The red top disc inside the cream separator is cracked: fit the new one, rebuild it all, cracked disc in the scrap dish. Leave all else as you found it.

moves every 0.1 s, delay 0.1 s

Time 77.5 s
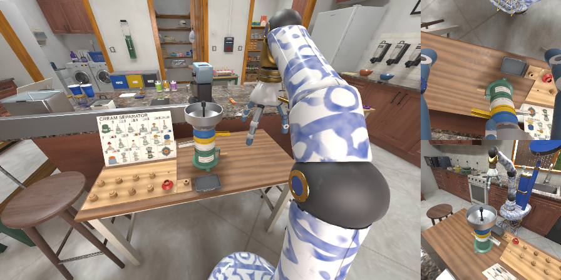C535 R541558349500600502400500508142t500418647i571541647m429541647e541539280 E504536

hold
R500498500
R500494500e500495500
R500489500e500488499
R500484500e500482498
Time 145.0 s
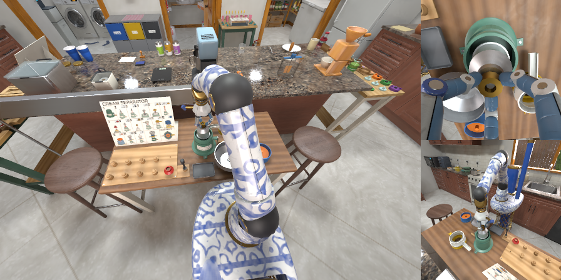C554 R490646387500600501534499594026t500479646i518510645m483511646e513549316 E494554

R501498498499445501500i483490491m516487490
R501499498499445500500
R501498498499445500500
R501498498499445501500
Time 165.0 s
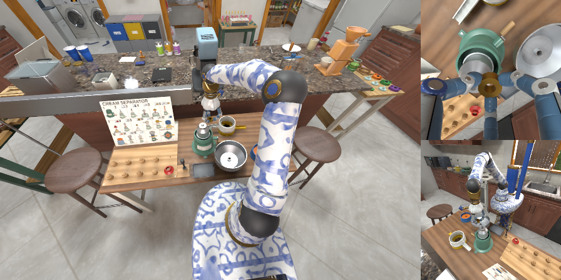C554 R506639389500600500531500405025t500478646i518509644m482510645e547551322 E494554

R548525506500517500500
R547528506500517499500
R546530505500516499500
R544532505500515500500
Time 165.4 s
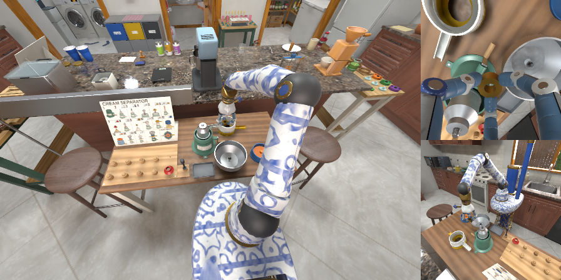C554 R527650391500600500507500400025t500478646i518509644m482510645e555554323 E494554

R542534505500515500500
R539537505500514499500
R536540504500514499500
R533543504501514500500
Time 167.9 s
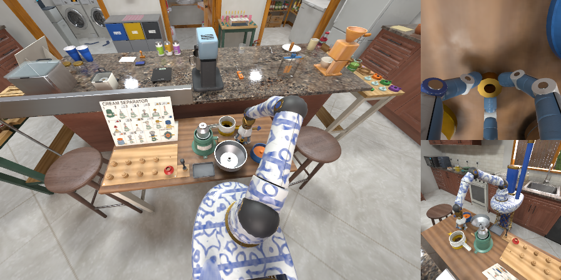C554 R557698395500600500464500407027t500477646i518510645m481510645e566579338 E494554

R500490500t500499500i502501500m499501500
R500481500t500498500i502501500m498501500
R500469500t500494500i505503500m495503500
R500459500t500488500i511507501m490507500
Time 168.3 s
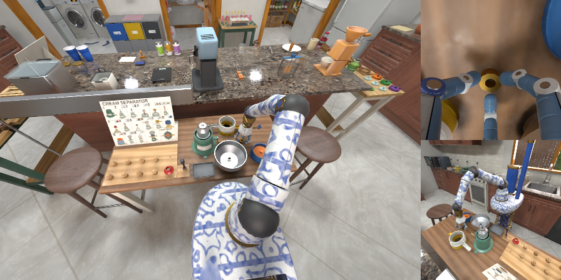C554 R557692395500600500464500407032t500475646i520511645m479511645e565574335 E494554

R497452500t500484501i516509502m485509501
R493450499500500500500t500481500i518511501m483510501
R484451498t500481500i518511501m482510501
R476453497t500481500i518511500m482510500
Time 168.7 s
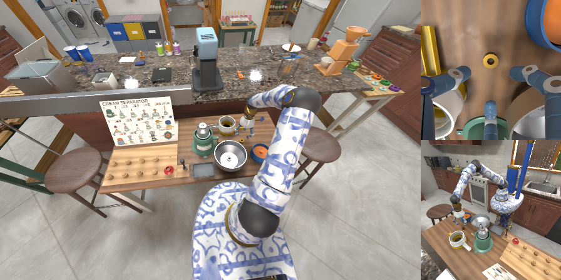C554 R554672395500600501464501407069t500456647i537521646m463521647e563562327 E494554

R468457496t500483500i516509500m484510500
R463461496i511506500
R459466496
R456469495m498501500
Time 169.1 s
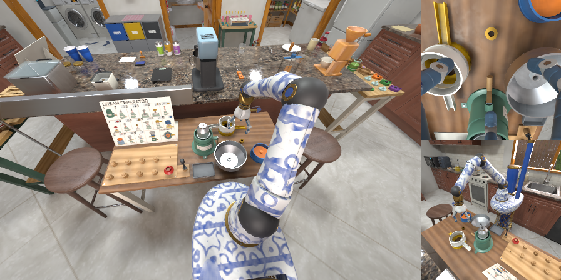C554 R540654393500600501464501407109t500437647i554531647m446531647e555553322 E494554

R455472494
R453474494
R452478494
R450481494
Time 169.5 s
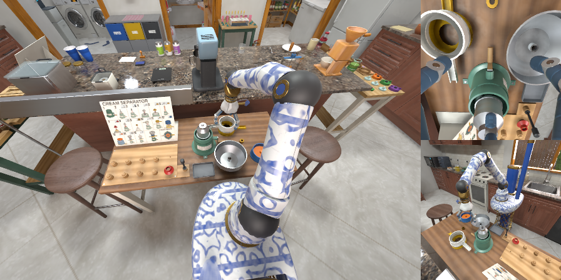C554 R520642390500600501464501407111t500436647i555532647m445532647e546549320 E494554

R449485494
R449491494
R454500495
R463508495500500500500
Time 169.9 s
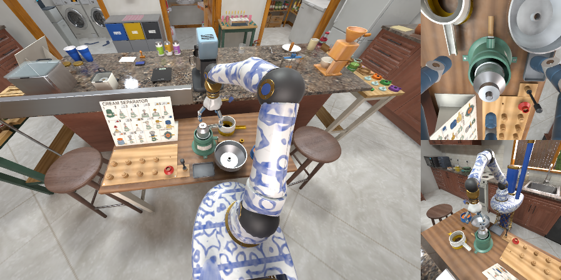C554 R499637388500600500464500407111t500436647i555532647m445532647e537549322 E494554

R477515497
R489517499
R497511499
hold
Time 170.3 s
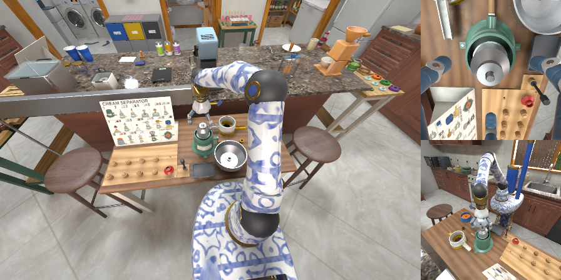C554 R490643386500600500464500407111t500436647i555532647m445532647e533552324 E494554

hold
R500500500
hold
hold
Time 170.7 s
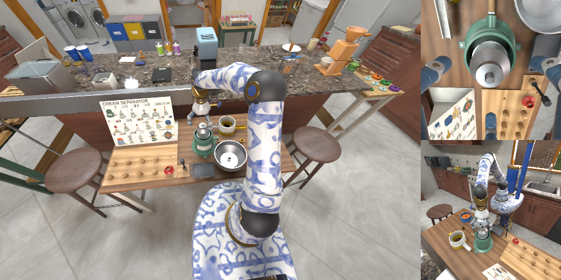C554 R490643386500600500464500407111t500436647i555532647m445532647e533552324 E494554

R500516500t500507500i496498500m504498500
R500532500t500513500i491495500m509495500
R500536500i490494500m510494500
R500530499500500500500i490494500m510494500
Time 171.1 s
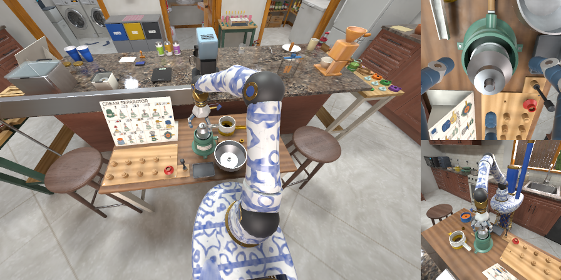C554 R490652386500600500464500407097t500445647i550529647m450529647e533555328 E494554

R500519499t500503500i490494500m510494500
R500510500t500503500i490494500m510494500
R501504500t500505500i490494500m510494500
Rt500508500i495498500m504497500
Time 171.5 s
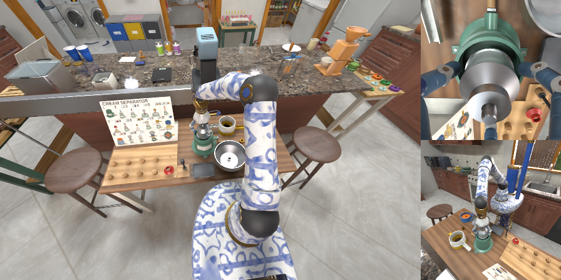C554 R490659386500600500464500407076t500450647i538522647m461522647e532558330 E494554

Rt500512500i495498500m505497500
Rt500503500i494497499m506497499
Rt500508498i486491496m515491496
Rt500513496i478486492m523486492
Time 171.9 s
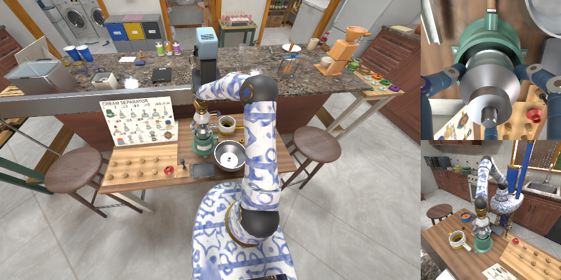C554 R490660386500600500464500407068t500455647i535520647m465520647e533558330 E494554

Rt500515496
Ri479489493m522488493
R500498500
R500495500
R500490500i479489493
R500483500
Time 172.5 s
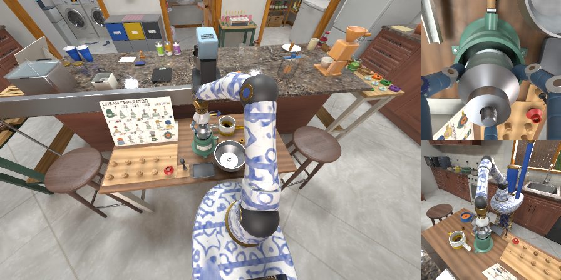C554 R490658386500600500464500407067t500455646i535519646m465520646e533557329 E494554

R500476500
R500466500
R500458500
R501456500
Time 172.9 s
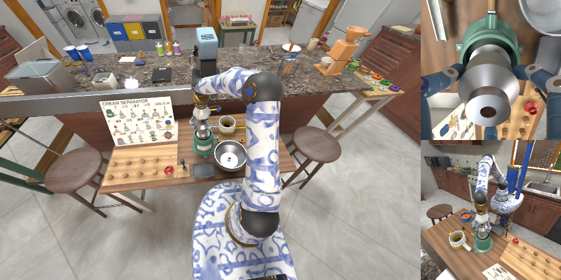C554 R490646386500600501464500407067t500455646i535519646m465520646e533552325 E494554

R503461501
R511472503499501500500
R521483505499502500500
R534496507500503500500
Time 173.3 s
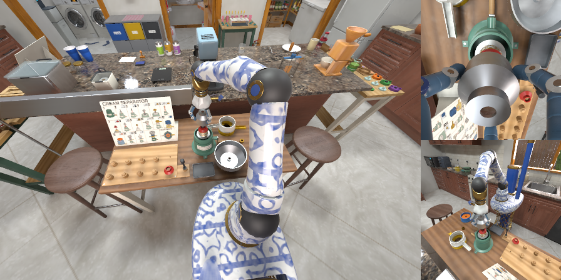C554 R492633387500600500463500407067t500455646i535519646m465520646e535549321 E494554

R543506509
R548515509500502500500
R549520509500502500500
R548523509500502499500
